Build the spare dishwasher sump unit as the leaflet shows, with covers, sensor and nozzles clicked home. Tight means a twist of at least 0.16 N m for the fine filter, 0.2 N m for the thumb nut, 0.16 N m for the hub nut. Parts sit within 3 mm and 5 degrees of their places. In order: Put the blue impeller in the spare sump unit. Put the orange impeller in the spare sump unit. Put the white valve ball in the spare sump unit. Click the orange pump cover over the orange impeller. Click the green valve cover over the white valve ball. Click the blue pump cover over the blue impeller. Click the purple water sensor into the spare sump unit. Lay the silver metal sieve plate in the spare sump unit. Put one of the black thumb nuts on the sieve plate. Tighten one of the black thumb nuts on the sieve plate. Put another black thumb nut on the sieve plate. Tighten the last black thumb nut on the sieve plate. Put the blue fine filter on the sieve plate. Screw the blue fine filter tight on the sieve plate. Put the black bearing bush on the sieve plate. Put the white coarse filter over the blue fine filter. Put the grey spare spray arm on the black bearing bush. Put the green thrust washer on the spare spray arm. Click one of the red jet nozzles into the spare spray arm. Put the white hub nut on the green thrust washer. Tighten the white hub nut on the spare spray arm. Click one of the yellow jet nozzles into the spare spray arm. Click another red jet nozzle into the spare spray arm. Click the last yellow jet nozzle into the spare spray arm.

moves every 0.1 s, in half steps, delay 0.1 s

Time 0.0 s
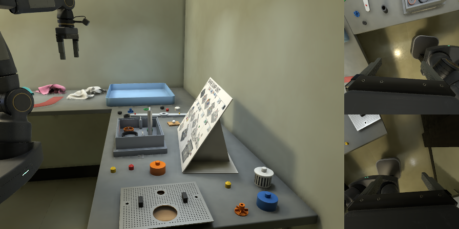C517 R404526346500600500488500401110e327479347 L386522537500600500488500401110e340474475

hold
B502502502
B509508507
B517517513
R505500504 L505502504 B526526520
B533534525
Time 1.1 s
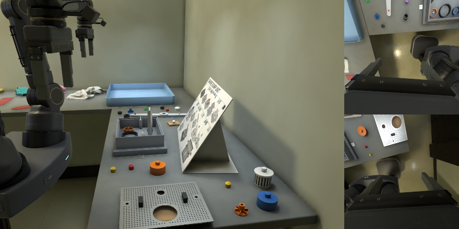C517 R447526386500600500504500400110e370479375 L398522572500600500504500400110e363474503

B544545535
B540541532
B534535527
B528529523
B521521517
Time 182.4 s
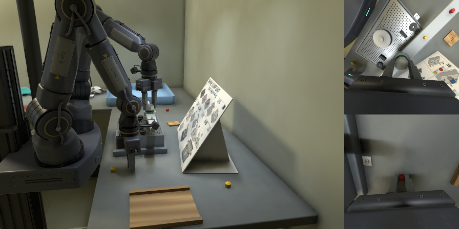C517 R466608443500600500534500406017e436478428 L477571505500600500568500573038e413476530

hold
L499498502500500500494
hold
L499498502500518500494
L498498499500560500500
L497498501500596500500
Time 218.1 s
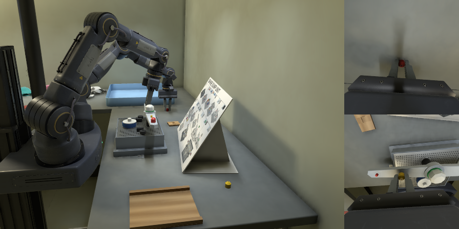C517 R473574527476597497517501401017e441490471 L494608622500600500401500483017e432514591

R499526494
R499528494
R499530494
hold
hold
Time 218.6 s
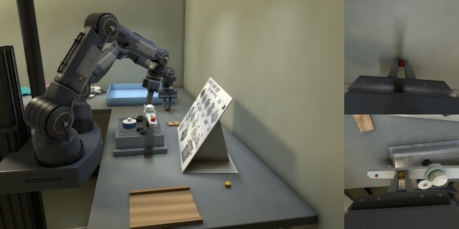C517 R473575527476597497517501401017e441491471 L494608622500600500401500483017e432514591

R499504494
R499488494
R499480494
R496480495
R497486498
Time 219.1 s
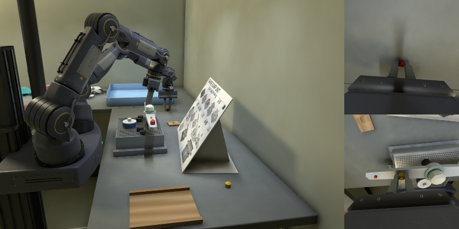C517 R473573527476597496517500401017e441490470 L495608622500600500401500483017e432514591

R498494496
R499504497
R498508496
R498508496500498500500
hold
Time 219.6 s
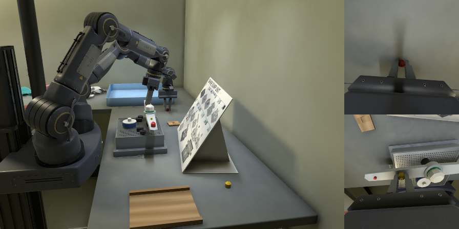C517 R472573527477597496517500401017e441490471 L494608622500600500401500483017e432514591

hold
hold
R499500497500500500510 L497462493500496500500
R499500497500500500508 L493428481500490500500
R498498496 L484414447500472500500
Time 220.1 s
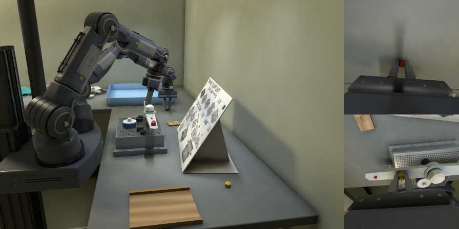C517 R473574527476597496517500402019e441490471 L494603622500600500402500481017e430509589

L471420412500450500500
L464428389500436500500
R498492499 L461440380500430500500
R508466498 L459448376499428502500
R520440491 L459448376499426502500
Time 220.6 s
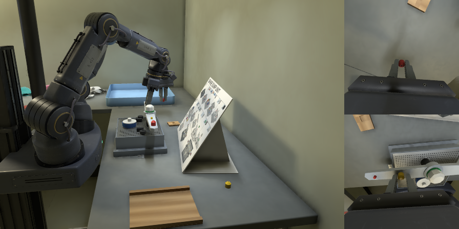C517 R473573527476597495518500402025e441490470 L487585596500600501423500436017e417489574

R542432458501500498500 L459448376500426500500
R559438424500500496513 L461448372500426500500
R569456397502502494500 L461448372498426499500
R570474388503500492500 L460450374497426501500
R569482385501500491500 L460458381499430502500
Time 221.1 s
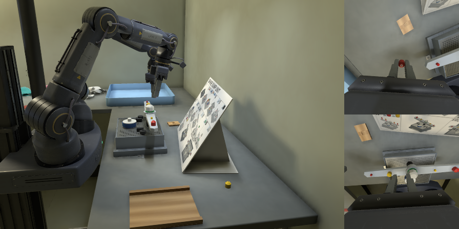C517 R488558507480598497517500401029e443485457 L475570561501600500486500401017e403480563

R570482384501500491500e506488449 L465468392500436500500
R570484384500500493500 L478496431500460500500
R569484385500500493500 L491522473
R569484390500500493500 L499524497
R570482388501500491500
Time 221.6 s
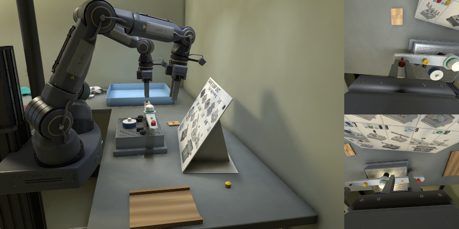C517 R506554480486599498517500401038e446483444 L471570546500600500516500401017e401478561

R568482387501500491500
R567482386500500493500 L497498498500498500500
R568482387500500493500
R569484390502500494500 L498500499500500500500
R570484388503500492500
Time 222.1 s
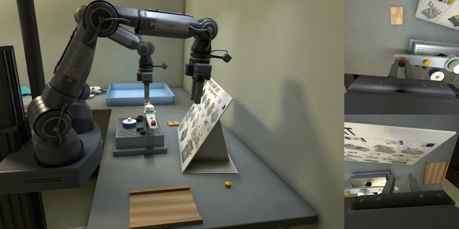C517 R524549450493600499517500401038e453487434 L471570546500600500517500402017e401478561

R569488385501500491500
R567504389501500491500
R561530399500500493500
R547572423499500494500
R529608452
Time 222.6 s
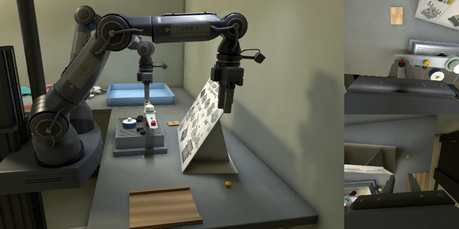C517 R543555420499600500517500402038e465498425 L471570546500600500517500401017e401478561

R510626480499500497500
R502630494
R497630501
R499624502e528532508
R499594502
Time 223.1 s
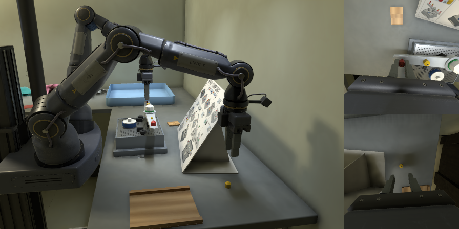C517 R545589417500600500517500402038e471504424 L471570546500600500517500401017e401478561

R497564501
R497530501 L497498501
hold
hold
hold
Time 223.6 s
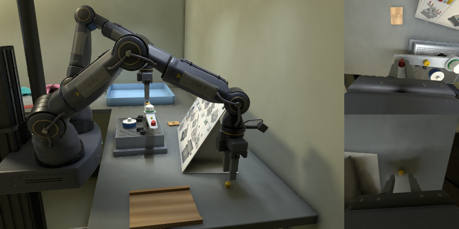C517 R545598417500600500517500401038e473507425 L471570546500600500517500401017e401478561

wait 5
L499500502
hold
hold
L497500501
hold
R499502502
R499522502 L497504501
R497544501 L498512499
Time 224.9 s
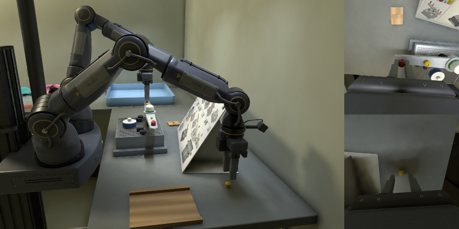C517 R545600418500600500517500402038e474508425 L471571546500600500517500401017e401478561

R497550501 L498520499500502500500
R497538501500502500462 L498522499
R497518501 L499514494
L499504490
R498498499 L499500490
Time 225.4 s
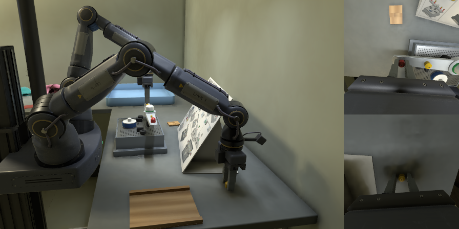C517 R545608418500600500516500401017e476511425 L471575546500600501516501401017e403479561

L498500492498500499500
L499502494
L499504497
hold
hold
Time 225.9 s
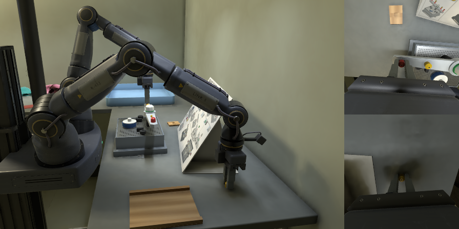C517 R545608418500600500516500401017e476511425 L471575546500600501516500401017e404479561

hold
L498518496
L498532496
L498532496
L497530498
L497528498
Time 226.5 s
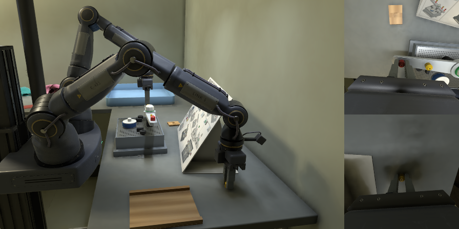C517 R545608418500600500516500401017e477511425 L471578546501600501516500401017e405479561

hold
hold
L495494497
L495470497
L495464497
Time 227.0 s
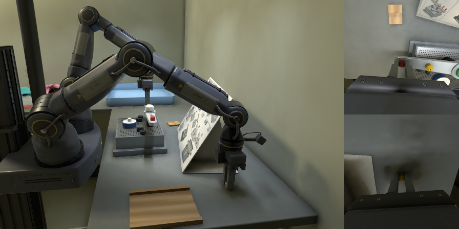C517 R545608418500600500516500401017e476511425 L471577546500600500516500401017e404479561

L497464498
L498478499
L498494499
L498508499
L496518500500498500500
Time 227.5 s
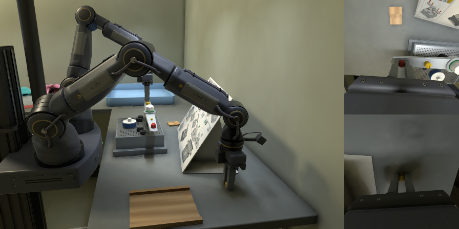C517 R545608418500600500516500401017e476511425 L471572546500600500516500401017e402479561

L496516500
hold
hold
hold
R497466501 L498498499500500500510
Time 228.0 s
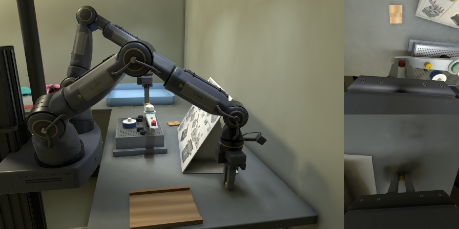C517 R545608418500600500516500401017e476511425 L471574546500600500517500401017e403479561

R497430501 L498498499500500500508
R500394500
R498380499
R498372499
R497370501 L497494501
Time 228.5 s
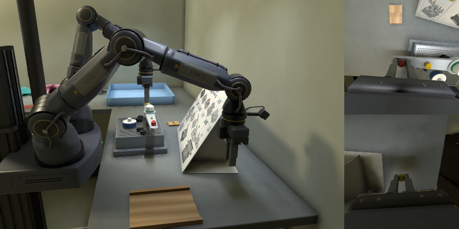C517 R545582418500600500516500401017e469502425 L471574545500600500517500401025e403479561

R497368501 L493468500
R497372501 L488440497
R492370505 L480436494
R482380517 L477452495
R456408543 L485472497
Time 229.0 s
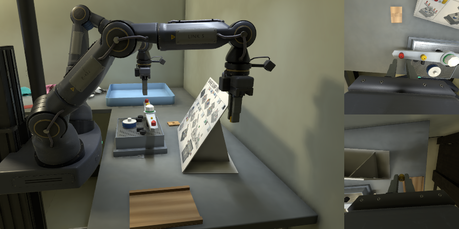C517 R543545420500600500516500401017e465498425 L467562545500600500517500401025e395478561

R431444570
R414488585
R412522588
R409538589 L498500499
R409538589
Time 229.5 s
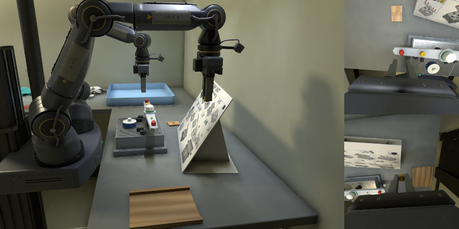C517 R523545440500600499516499401017e445482428 L467561545500600500517500401025e394478561

R409538589e442472505
R412538588502498501500e451480506
R412538588e458484506
R410538587
R410538587
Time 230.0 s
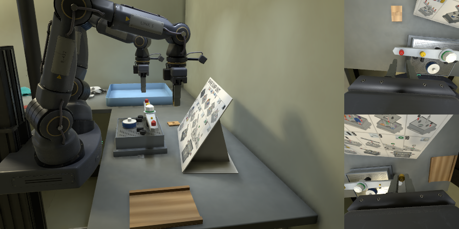C517 R500556464500600500517500401017e432477429 L467561545500600500517500401025e394478561

R414538585
R417542580
R432544565
R458542539
R483536515
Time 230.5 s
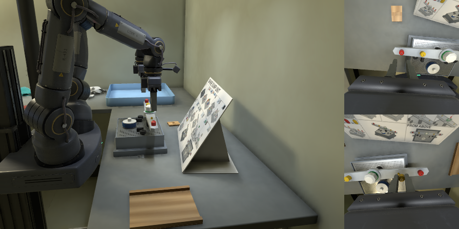C517 R481568482500600500517500401017e429476434 L467561545500600500517500401025e394478561

R498520499
R499508497
hold
hold
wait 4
R499506497
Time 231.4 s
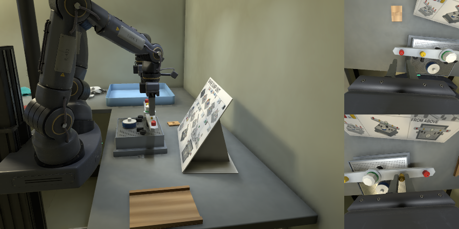C517 R481570482500600500517500401017e430476435 L467561545500600500517500401025e394478561

R498512496
R498514496
R498512499
R497508505
R496504509
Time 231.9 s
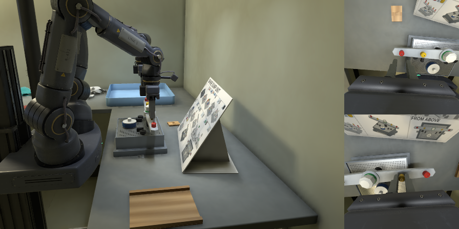C517 R481573482500600500517500401017e431476436 L467561545500600500517500401025e394478561

R496502509
hold
R497502501
R498504499
R498504499
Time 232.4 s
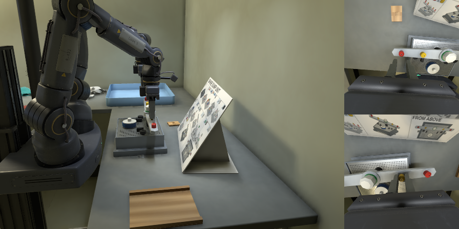C517 R481574483500600500517500401017e431476437 L467561545500600500517500401025e394478561

hold
hold
R498516499
R497526498
R497528498
R497526498
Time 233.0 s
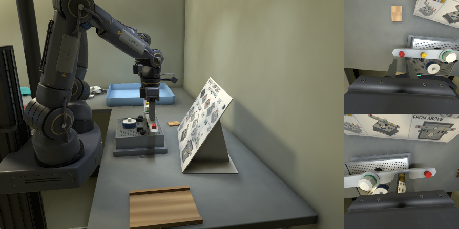C517 R481576483500600501517500402017e432477437 L467561545500600500517500401025e394478561

hold
hold
R497504498
R497486498
R497480498
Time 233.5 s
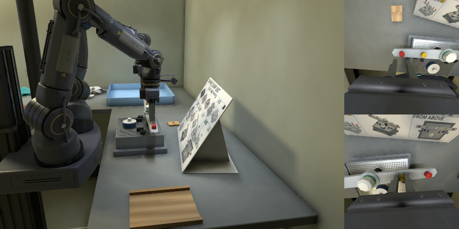C517 R481575483500600500517500401017e431477437 L467561545500600500517500401025e394478561

R498480499
R498488499
hold
R499502497
R499508497
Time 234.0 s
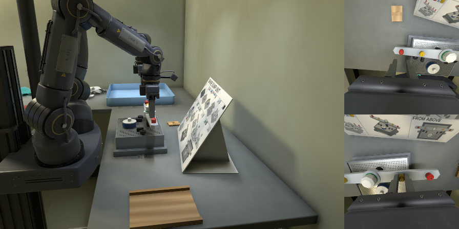C517 R481573483500600500517500402017e431476436 L467561545500600500517500401025e394478561

hold
R497502498
hold
hold
R498500499
